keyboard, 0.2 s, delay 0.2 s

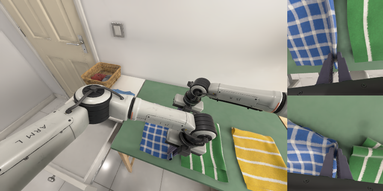R 197 526 347, -10 99 12, 94 14 -31, 9. L 129 526 156, -13 99 4, 94 14 -32, 12. Base. Head 0 45. Camera 1338, 0 71 71, 100 0 0

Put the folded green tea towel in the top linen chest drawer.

R> a26 r18 w8 k1 q2 l2 z24 L> a19 r17 s6 q2 l2 z25
